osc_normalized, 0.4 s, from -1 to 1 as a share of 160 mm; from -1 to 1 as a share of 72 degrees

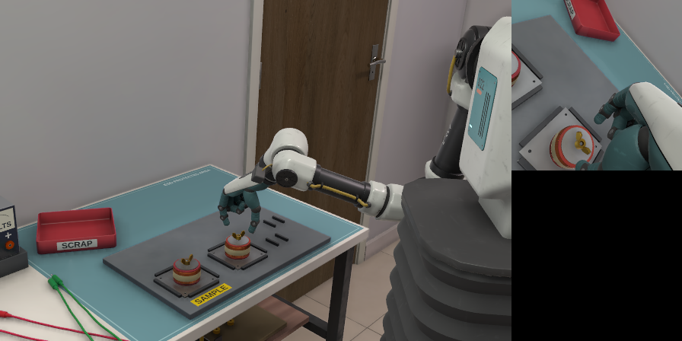R 444 -330 94, -1 0 -100, 91 -42 -1, 32, tips 15 14 124, 15 79 125, 6 44 74, -10 40 66, -22 39 60. Base. Camera 370 887 719, 3 -93 -38, -100 -6 5

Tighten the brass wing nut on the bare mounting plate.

[-0.002, 0.001, 0.000, 0.007, 0.002, 0.593, 0.79, -0.001, 0.070, 0.001, 0.000, -0.076, 0.000, 0.000, 0.000, 0.000, 0.000, 0.000, 0.000, 0.000, 0.000, 0.000, 0.000, 0.000, 0.000]
